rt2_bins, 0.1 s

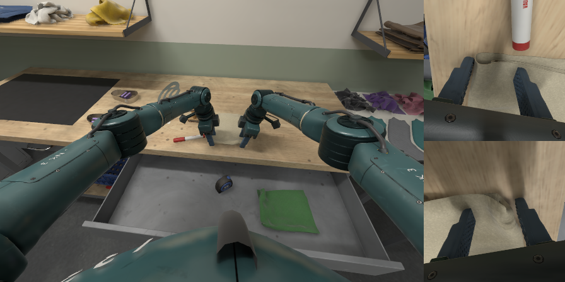R 628 -70 670, 4 20 -98, -100 -1 -4, 50. L 624 57 672, 4 -20 -98, 100 -1 5, 50. Base. Head 6 46. Camera 110 8 1186, 69 7 -72, 10 -100 0

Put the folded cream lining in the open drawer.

0 128 128 127 128 128 128 138 128 128 126 128 128 128 139 128 128 128 128 128
